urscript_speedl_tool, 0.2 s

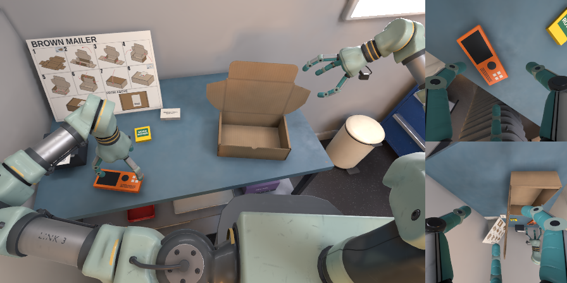R 372 505 644, -63 76 17, -50 -22 -84, 100, tips 0 -58 147, 50 29 147, -50 29 147. L -247 649 370, 0 100 1, 9 -1 100, 116, tips 0 66 146, 57 -33 147, -57 -33 146. Base. Camera 1544, 4 81 59, 100 -4 0

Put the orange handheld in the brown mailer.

speedl(in_tool([-0.004, -0.002, 0.002, 0.00, 0.00, 0.00]), a=5) # right
rq_move(75) # right
set_thumb([0.000, 0.000, 0.000]) # right
set_index([0.000, 0.000, 0.000]) # right
set_middle([0.000, 0.000, 0.000]) # right
speedl(in_tool([0.089, -0.065, 0.121, 0.00, 0.00, 0.00]), a=5) # left
rq_move(47) # left
set_thumb([0.000, 0.000, 0.000]) # left
set_index([0.000, 0.000, 0.000]) # left
set_middle([0.000, 0.000, 0.000]) # left
set_base([0.000, 0.000, 0.00])
